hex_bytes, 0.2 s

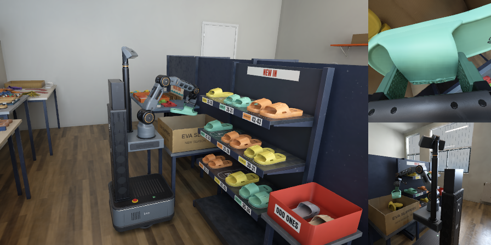R 56 473 2165, -25 94 24, -94 -29 17, 78. Base. Camera 1375, 1 27 96, 100 -3 0

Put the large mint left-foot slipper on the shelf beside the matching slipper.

A507FB6F6861794AFA462800800800
